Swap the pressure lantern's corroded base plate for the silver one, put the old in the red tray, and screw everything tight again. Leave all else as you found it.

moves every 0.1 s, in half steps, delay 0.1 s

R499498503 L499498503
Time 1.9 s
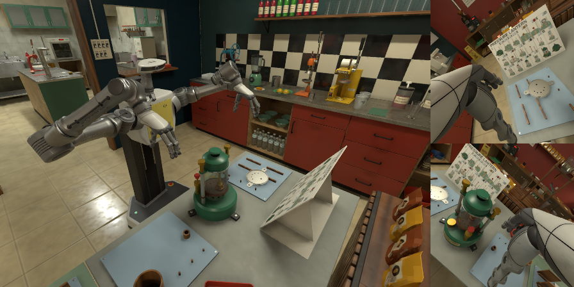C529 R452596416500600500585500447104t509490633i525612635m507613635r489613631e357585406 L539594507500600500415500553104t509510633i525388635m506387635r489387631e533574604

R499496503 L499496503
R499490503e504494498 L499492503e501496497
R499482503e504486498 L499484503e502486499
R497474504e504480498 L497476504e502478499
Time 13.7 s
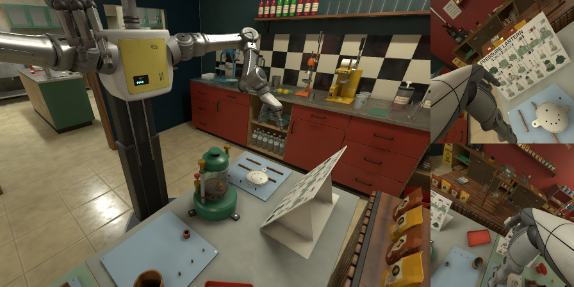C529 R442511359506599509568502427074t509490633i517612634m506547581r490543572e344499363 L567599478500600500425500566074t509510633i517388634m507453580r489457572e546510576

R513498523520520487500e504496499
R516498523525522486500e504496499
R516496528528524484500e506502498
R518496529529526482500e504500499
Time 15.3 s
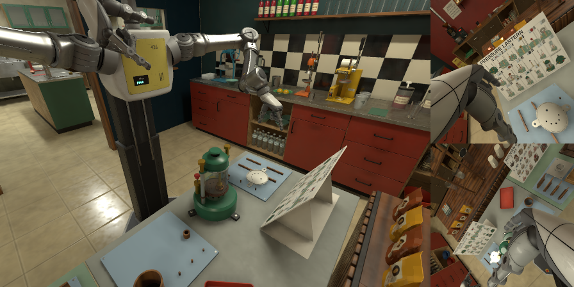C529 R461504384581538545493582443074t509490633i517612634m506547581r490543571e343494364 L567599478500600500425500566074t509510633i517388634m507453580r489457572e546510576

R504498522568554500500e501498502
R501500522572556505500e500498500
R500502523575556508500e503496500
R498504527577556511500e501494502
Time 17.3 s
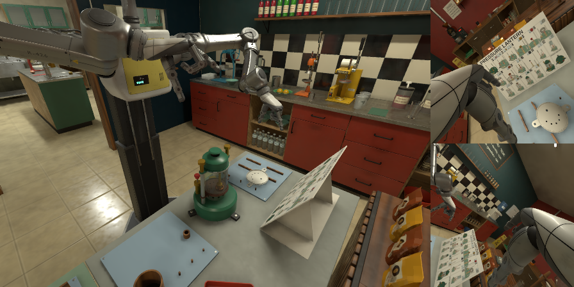C529 R491532387551586506584449521074t509490633i517612634m506547581r490543571e359493359 L567599478500600500425500566074t509510633i517388634m507453580r489457572e546511576

R532596541549560553500
R522590541539562548500e608514493
R512584539530562545500e607506501
R505578536520560543500e603506506
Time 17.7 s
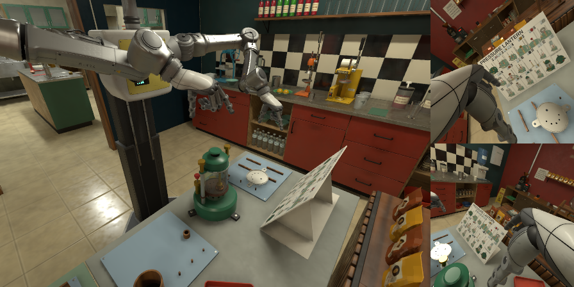C529 R497555396521594527593489466074t509490633i517612634m506547581r490543571e381496356 L567599478500600500425500566074t509510633i517388634m507453580r489457572e546510576

R498572534511558537500e600508511
R492562532504556532500e592506515
R485554527499554528500e589506520
R481546522494548525500
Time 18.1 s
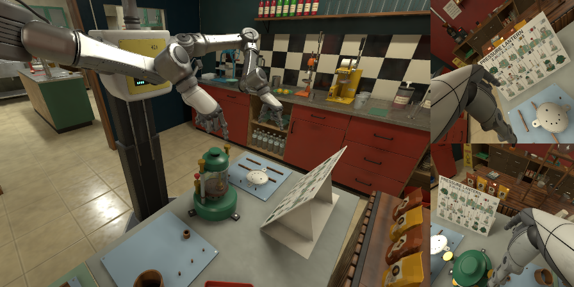C529 R497571403508594533567519429074t509490633i517612634m506547581r490543571e401498358 L567599478500600500425500566074t509510633i517388634m507453580r489457572e546510576

R481538517489544521500
R481530515486542518500
R480524510484536515500
R480518507481532512500
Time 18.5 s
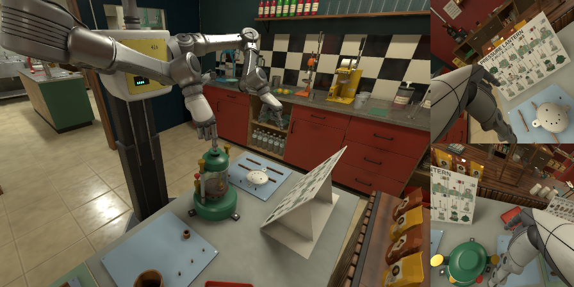C529 R493580407503597525534523409074t509490633i517612634m506547581r490543571e417499362 L567599478500600500425500566074t509510633i517388634m507453580r489457572e546510576

R482512506480528507500
R484508505482522506500
R485506504484518505500
R488502504484516502500
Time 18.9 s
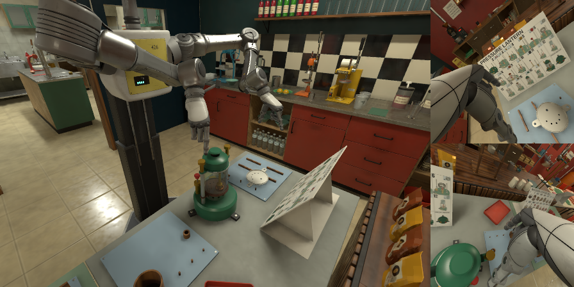C529 R489583407501599512512512401074t509490633i517612634m506547581r490543571e427500367 L567599478500600500425500566074t509510633i517388634m507453580r489457572e546510576

R490500503486512501500
R491500502490510503500
R491498502494506502500
R494498502497504500500
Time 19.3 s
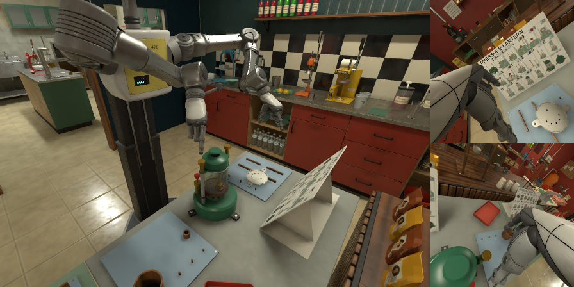C529 R488584407500600502502502400074t509490633i517612634m506547581r490543571e433500371 L567599478500600500425500566074t509510633i517388634m507453580r489457572e546510576

R496498501497502500500
hold
hold
R497500500
